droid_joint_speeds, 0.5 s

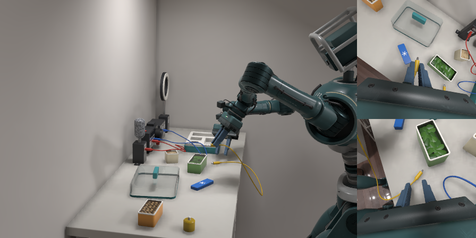R joints 70 26 -75 82 -85 66 -44, 511 4 45, -3 58 -81, 100 5 0, 29. L joints 126 35 -126 121 -102 81 121, 464 212 152, 44 36 -82, 63 -78 -1, 11. Torso joints 405. Base. Camera -105 1788 666, 41 -88 -25, -90 -42 2

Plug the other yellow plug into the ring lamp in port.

[0.00, 0.00, 0.00, -0.01, 0.00, 0.00, 0.00, 0.74, 0.00, 0.00, 0.00, 0.00, 0.00, 0.00, 0.00, 1.00, 0.000, 0.000, 0.000, 0.000]
